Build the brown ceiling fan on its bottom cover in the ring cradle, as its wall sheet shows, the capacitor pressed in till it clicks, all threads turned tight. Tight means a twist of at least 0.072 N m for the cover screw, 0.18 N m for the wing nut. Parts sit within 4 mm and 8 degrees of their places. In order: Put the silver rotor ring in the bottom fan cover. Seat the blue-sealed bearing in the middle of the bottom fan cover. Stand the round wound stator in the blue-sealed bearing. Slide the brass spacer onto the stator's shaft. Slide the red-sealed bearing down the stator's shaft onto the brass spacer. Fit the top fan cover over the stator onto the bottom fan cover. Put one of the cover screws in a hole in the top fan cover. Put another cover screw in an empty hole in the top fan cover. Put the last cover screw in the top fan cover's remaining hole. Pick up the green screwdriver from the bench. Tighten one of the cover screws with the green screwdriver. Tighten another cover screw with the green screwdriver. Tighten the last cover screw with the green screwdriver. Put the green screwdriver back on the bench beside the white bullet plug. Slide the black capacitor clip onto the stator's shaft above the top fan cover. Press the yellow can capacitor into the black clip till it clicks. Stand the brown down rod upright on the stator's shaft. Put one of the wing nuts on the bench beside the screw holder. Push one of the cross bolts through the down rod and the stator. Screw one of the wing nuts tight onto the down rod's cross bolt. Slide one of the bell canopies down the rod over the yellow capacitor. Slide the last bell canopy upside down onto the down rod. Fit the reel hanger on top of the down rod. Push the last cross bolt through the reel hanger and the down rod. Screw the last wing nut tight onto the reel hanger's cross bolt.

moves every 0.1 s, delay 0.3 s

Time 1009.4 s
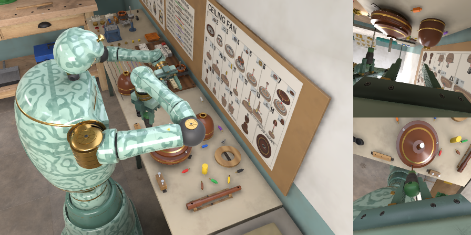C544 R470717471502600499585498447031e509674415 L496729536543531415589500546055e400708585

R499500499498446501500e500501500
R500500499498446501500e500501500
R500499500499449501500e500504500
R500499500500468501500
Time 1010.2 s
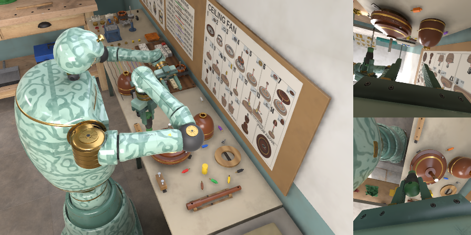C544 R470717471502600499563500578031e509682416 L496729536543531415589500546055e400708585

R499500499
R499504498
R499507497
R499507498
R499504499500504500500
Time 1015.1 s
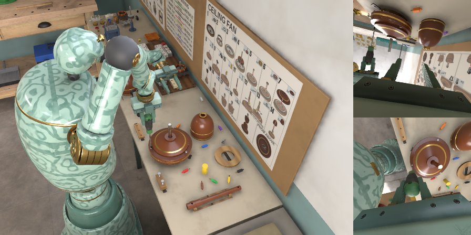C544 R469717471501600499593499536031e462608425 L496729536543531415589500546055e400708585

R499499501499446502500
R499500501499446502500
R500500500499446502500
R500500501499447502500
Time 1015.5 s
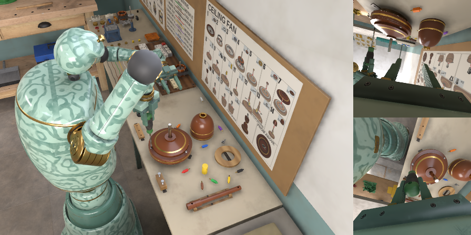C544 R470717471502600498550501587031e479616419 L496729536543531415589500546055e400708585

R499500501498447502500
R499500501498446502500
R499499501499446502500
R499500501499446502500
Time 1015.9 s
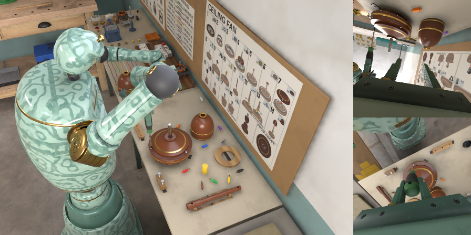C544 R470717472502600498474502597031e490625415 L496729536544531415589500546055e400708585

R499500500498446502500
R498500501498446502500
R498499501499446502500
R499499500499446502500
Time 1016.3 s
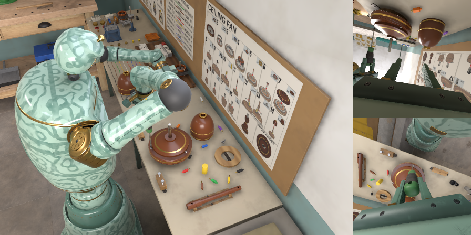C544 R470717472502600498414503550031e498636414 L496729536543531415589500546055e400708585

R499500500499446502500
R498500500499446502500
R498500500499445502500
R498499500499445501500
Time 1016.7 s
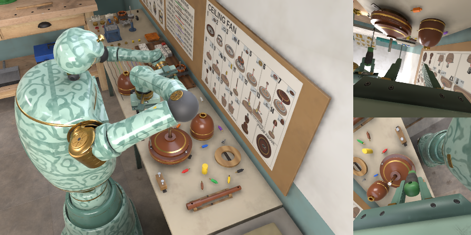C544 R469717472502600498403501474031e503646413 L496729536543531415589500546055e400708585

R499499499499446501500
R499500499499446501500
R499500499499446502500
R499500500499446502500
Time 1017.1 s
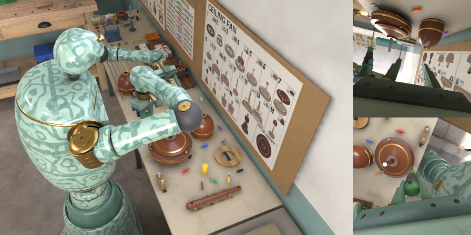C544 R469717472502600498450499413031e507656414 L496729536543531415589500546055e400708585

R499499500499446501500e503526504
R499499499499446501500
R499499499499446501500
R499500499499446501500
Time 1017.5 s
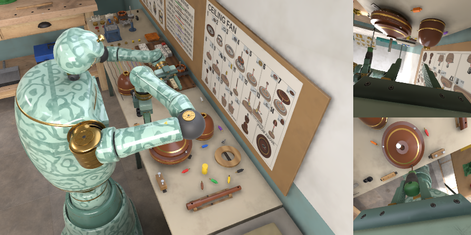C544 R469717472502600498526498403031e509665414 L496729536543531415589500546055e400708585

R499500500499446501500
R500500500498446501500
R501499500498446501500e500508501
R500499499499449502500e500500498
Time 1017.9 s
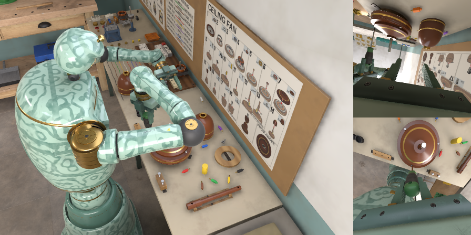C544 R469717472502600498586497450031e509675416 L496729536543531415589500546055e400708585

R500499499500468501500
R500500499500488500500
hold
hold
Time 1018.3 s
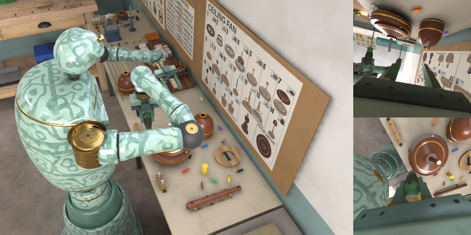C544 R469717472502600498597499524031e509680417 L496729536543531415589500546055e400708585

R499499500500500500500
hold
hold
R500500500
R499504499
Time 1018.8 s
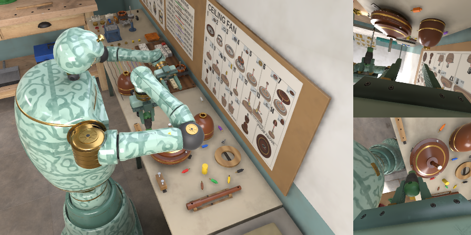C544 R469717471502600498594499535031e509680417 L496729536543531415589500546055e400708585

R498507498
R498506498
R499504499500504500500
R499504500500522500500
R499505500501542499500
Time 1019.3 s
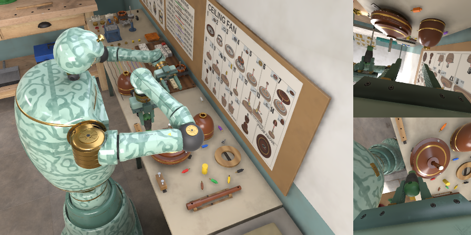C544 R469719471502600498594498535031e509681417 L496729536543531415589500546055e400708585

R499504500501552499500
R499504500501555499500
R499504500500556499500
R499504500500556499500
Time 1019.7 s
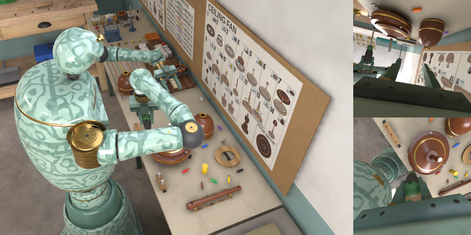C544 R468719471502600499599497486031e509675415 L496729536543531415589500546055e400708585

R500504500500555499500
R501504499500555499500
R501504499500555499500
R501504499500556499500
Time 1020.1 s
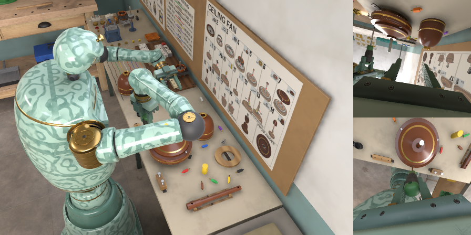C544 R468719472502600499567498426031e509666415 L496729536543531415589500546055e400708585

R501503499499556499500
R501504499499556499500
R501504498499555498500
R501504497499555498500
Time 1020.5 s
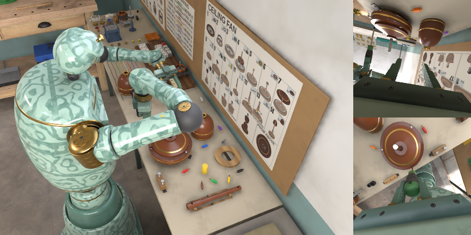C544 R469719473502600500495500400031e507655413 L496729536543531415589500546055e400708585

R501504497499555499500
R501504497499556499500
R501504496499556498500
R500504496499556498500
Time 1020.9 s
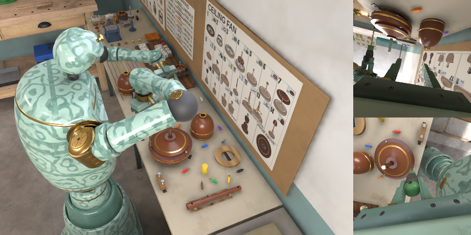C544 R469719473502600500426501433031e503645414 L496729536543531415589500546055e400708585

R500503497499555499500
R501504497499555499500
R501504497499556499500
R500504496499556498500
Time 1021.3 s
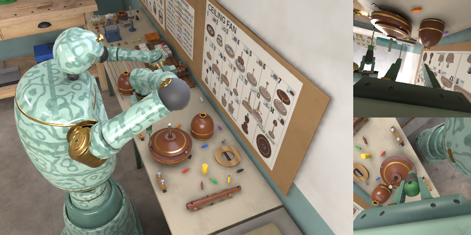C544 R469719473502600500401502515031e495631415 L496729536543531415589500546055e400708585

R500504496499555498500
R500503496499555498500
R501503497499556498500
R500504497499556498500
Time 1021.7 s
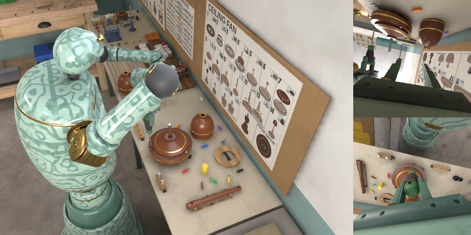C544 R469719472502600500434501575031e489624416 L496729536543531415589500546055e400708585

R500504497499556498500
R500503496499556497500
R500503497499556497500
R500503497499555497500
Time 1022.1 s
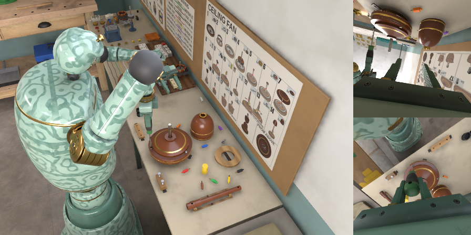C544 R469719472501600500506500600031e478616420 L496729536543531415589500546055e400708585

R501504497499555497500
R501503497499552497500
R501503497498534497500
hold
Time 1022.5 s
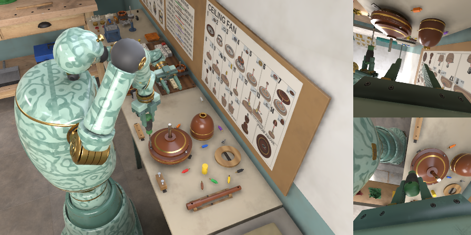C544 R469719472500600500581500558031e464609426 L496729536543531415589500546055e400708585

hold
hold
R501496499499500499500
R502493498498497498500e503500495
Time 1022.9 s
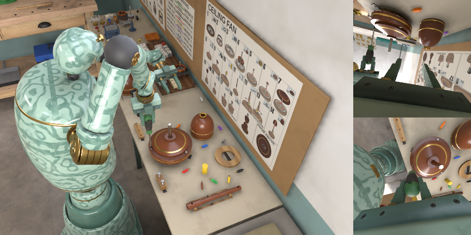C544 R469719472500600500595500532031e462608427 L496729536543531415589500546055e400708585

R501494498497479499500e521506490
R499498500498458501500e536513486
R500500501499448502500
R500500500499446503500e542524484
R500499500499446503500
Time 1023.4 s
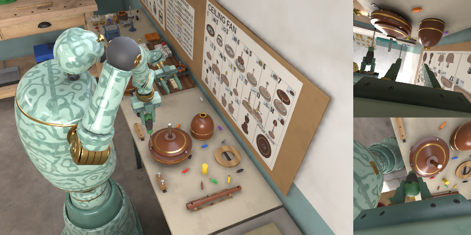C544 R469717471502600498590499543031e465609424 L496729536543531415589500546055e400708585

R500500501499446502500
R500500501499446502500
R499500501499446502500
R499500500499446502500
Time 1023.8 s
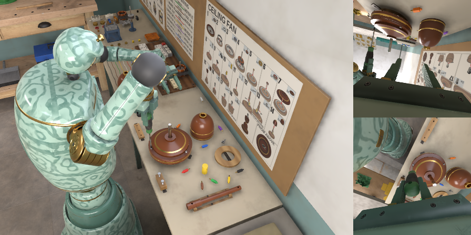C544 R469717472502600498535502594031e482618418 L496729536544531415589500546055e400708585

R499500500499446502500
R499499501499446502500
R499499501499446502500
R499500501499446502500
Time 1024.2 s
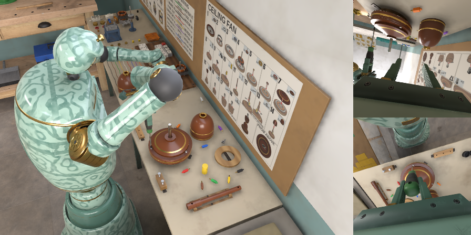C544 R470717472502600498459503591031e492628415 L496729536544531415589500546055e400708585

R499500501498446502500e515527500
R499500500498446502500
R498500500499446502500
R498500500500446502500
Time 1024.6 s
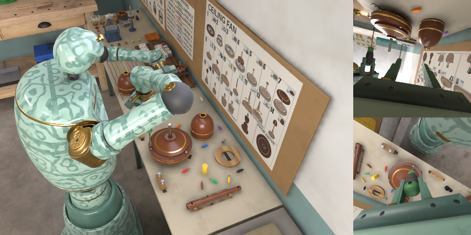C544 R470717472502600498406502535031e500638413 L496729536544531415589500546055e400708585

R498499500499446501500
R499499500499446501500
R499500500499446502500
R499500500499446502500
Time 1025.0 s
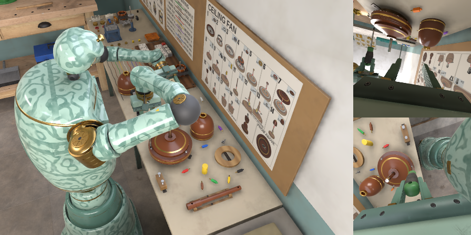C544 R469717472501600498409500459031e505649413 L496729536543531415589500546055e400708585

R499500500499446502500
R499499500499446501500
R498499499499446501500
R499499499499446501500e503525503
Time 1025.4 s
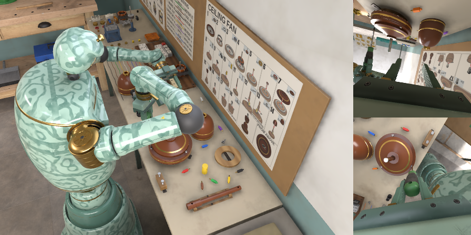C544 R469717472501600498465498406031e508659414 L496729536543531415589500546055e400708585

R499500499499446502500
R499500500499446502500
R499500500499446502500e500526505
R500499499499446501500
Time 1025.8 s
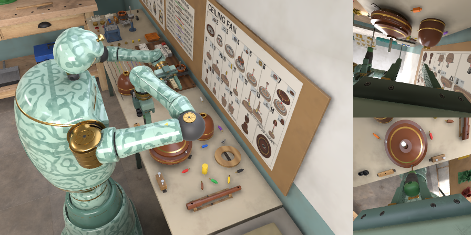C544 R469717472502600498541497409031e509668415 L496729536543531415589500546055e400708585

R500500499499446501500e499514503
R500500499499446501500e500504500
R500499500499449502500e500500499
R500499500499468501500
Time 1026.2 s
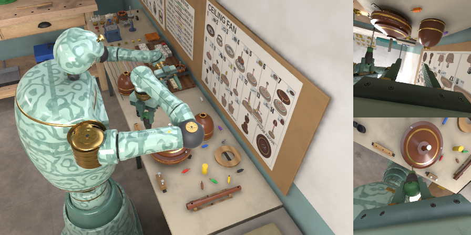C544 R469717472502600498593498464031e509679417 L496729536543531415589500546055e400708585

R499499500500488500500
R499500499
hold
hold
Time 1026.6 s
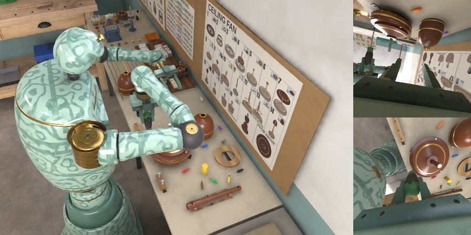C544 R469717472502600497596499530031e509680417 L496729536544531415589500546055e400708585

hold
R499501500
R499505499
R499507499
R500506499
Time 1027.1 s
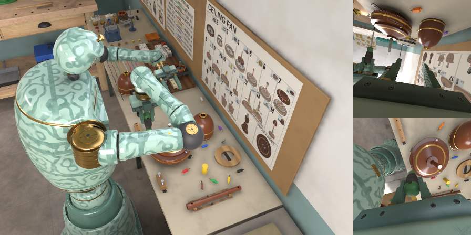C544 R469717472502600498595499531031e509680417 L496729536543531415589500546055e400708585

R500504500500512500500
R499503500501534499500
R499504500501551499500
R499504500501557499500
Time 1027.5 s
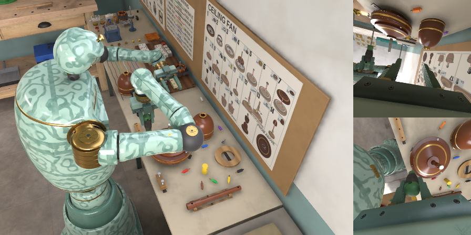C544 R469719471502600498595499530031e509682417 L496729536543531415589500546055e400708585

R499503500500558498500
R499503500500559498500
R500503500500559499500
R501504500500558499500
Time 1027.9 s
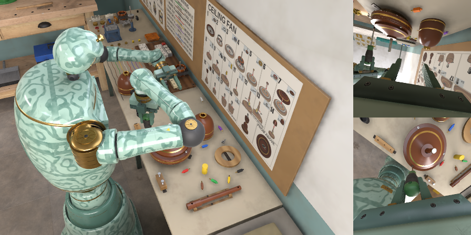C544 R469719472502600499592498461031e509674415 L496729536543531415589500546055e400708585

R501504499500558499500
R501504499500559498500
R501503499499559498500
R501504498499558498500
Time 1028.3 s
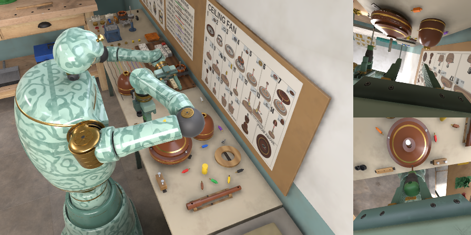C544 R469719473502600499533499406031e508662414 L496729536543531415589500546055e400708585

R501504498499558498500
R501504497499558498500
R501504497499559498500
R501504496499559498500
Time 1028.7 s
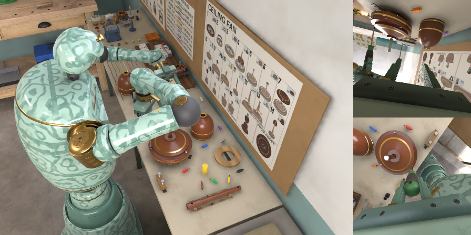C544 R469719473502600499453500412031e505650414 L496729536543531415589500546055e400708585

R501504496499558498500
R501503496499558498500
R501504497499559498500
R500504497499559498500
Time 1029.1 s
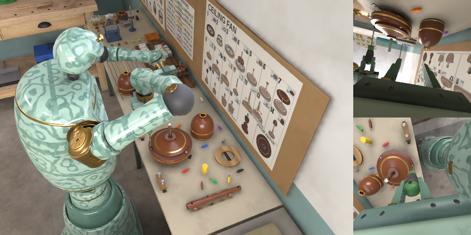C544 R469719473502600500403502476031e500639414 L496729536543531415589500546055e400708585

R500504497499558498500
R500503496499558498500
R501504496499559498500
R501504496499559498500
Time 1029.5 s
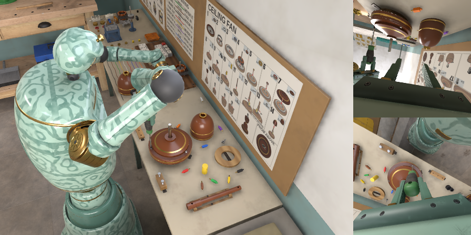C544 R469719473502600499417502555031e492628416 L496729536543531415589500546055e400708585

R500504497499559497500
R500503497499558497500
R500503497499558497500
R501504497499559497500
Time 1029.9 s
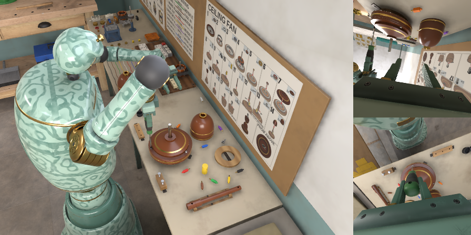C544 R469719472500600500485500599031e482618419 L496729536543531415589500546055e400708585

R501504497499559496500
R501503497498558496500
R501503497498546496500
R501503497498524497500
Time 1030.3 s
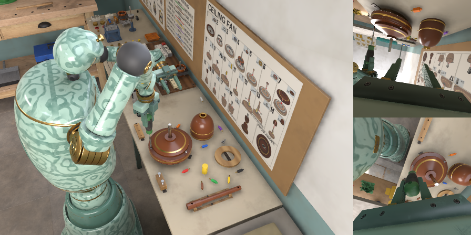C544 R469719472500600500563500578031e470611424 L496729536543531415589500546055e400708585

R501500499500492500500
hold
hold
hold
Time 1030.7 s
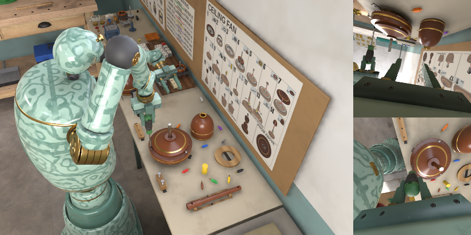C544 R469719472500600500592500539031e462609427 L496729536544530415589500546055e400708585

hold
R500494499e493496499
R499490499500496499500e498496492
R498492500500478500500e525507483
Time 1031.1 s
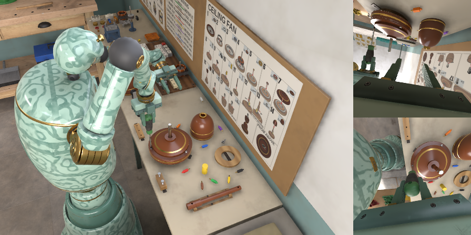C544 R469719472500600500587500549031e465609426 L496729536543531415589500546055e400708585

R498497500500458501500e551523477
R501500501500448501500
R502500500500446501500
R499499501499446501500
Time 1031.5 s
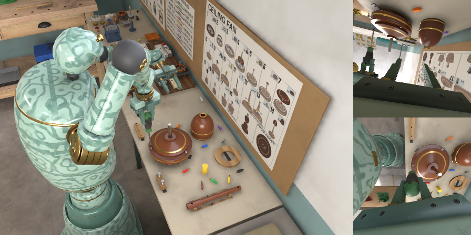C544 R468716472501600500575500566031e467609423 L496729536544531415589499546055e400708585

R499499501499446501500
R500500501500446501500
R500500500500450502500
R499500500500468501500
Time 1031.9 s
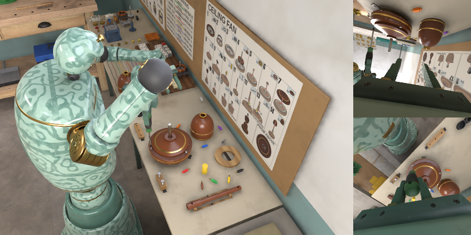C544 R469716472501600499507500600031e484620416 L496729536544531415589500546055e400708585

R499500500500488500500
hold
hold
hold
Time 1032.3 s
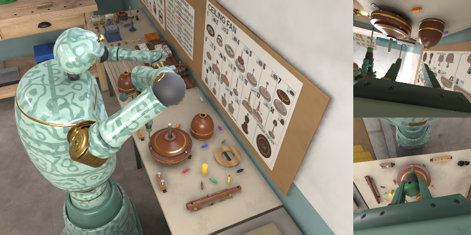C544 R469716472500600500451500587031e493628413 L496729536543531415589500546055e400708585

R500501499
R501505499
R502507499
R501506499
R500504499500510500500
